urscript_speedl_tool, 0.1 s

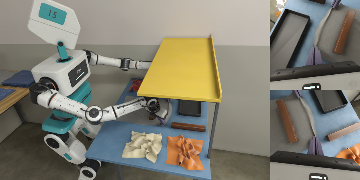R 109 824 936, 31 90 30, 70 0 -72, 2. L 181 824 1169, 11 90 -41, -97 1 -25, 4. Base. Camera 841, -4 52 85, 100 9 0

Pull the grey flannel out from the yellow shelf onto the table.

speedl(in_tool([0.004, 0.001, -0.009, 0.00, 0.00, 0.00]), a=5) # right
rq_move(255) # right
speedl(in_tool([0.009, -0.007, -0.007, 0.00, 0.00, 0.00]), a=5) # left
rq_move(243) # left
set_base([0.000, 0.000, 0.00])
